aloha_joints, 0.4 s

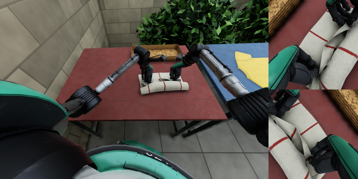R joints 70 4 -54 37 62 -77 -20, 596 -53 28, -38 -17 -91, 62 68 -39, 0, tips 18 47 121, 21 61 126, 5 55 125, -12 53 122, -28 55 110. L joints 40 18 -32 86 33 -91 34, 527 103 27, -39 -17 -90, -92 1 40, 0, tips 15 -43 122, 20 -53 126, 3 -48 125, -12 -49 122, -28 -51 110. Torso joints 268. Base. Camera 114 28 512, 53 24 -81, 36 -93 -4
[0.705, 0.321, -0.555, 1.498, 0.583, -1.581, 0.597, 0.00, 0.015, -0.043, 0.122, 0.020, -0.053, 0.126, 0.003, -0.048, 0.125, -0.012, -0.049, 0.122, -0.028, -0.051, 0.110, 1.224, 0.075, -0.942, 0.638, 1.077, -1.348, -0.347, 0.00, 0.018, 0.047, 0.121, 0.021, 0.061, 0.126, 0.005, 0.055, 0.125, -0.012, 0.053, 0.122, -0.028, 0.055, 0.110, 0.268, 0.000, 0.000, 0.000]

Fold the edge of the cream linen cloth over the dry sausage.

[0.742, 0.313, -0.547, 1.488, 0.592, -1.611, 0.593, 0.33, 0.015, -0.023, 0.125, 0.021, -0.070, 0.126, 0.004, -0.069, 0.125, -0.012, -0.068, 0.121, -0.027, -0.071, 0.109, 1.244, 0.074, -0.934, 0.659, 1.072, -1.366, -0.320, 0.33, 0.015, 0.023, 0.124, 0.021, 0.070, 0.125, 0.004, 0.070, 0.125, -0.012, 0.069, 0.122, -0.028, 0.071, 0.109, 0.268, 0.000, 0.000, 0.000]
